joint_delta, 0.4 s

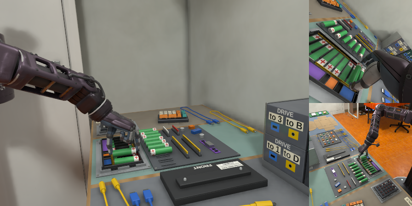R joints 99 60 -121 116 45 -48 71, 498 -214 37, 0 0 -100, 99 11 0, 42, tips 13 2 105, 12 74 105, 5 38 53, -8 35 47, -18 35 43. Torso joints 604. Base. Camera 512 -794 290, 12 97 -22, 99 -14 -5

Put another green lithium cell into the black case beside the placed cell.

R455515515513394509559485t500515500i501485499m500500500r500499501l500500500 B500500500
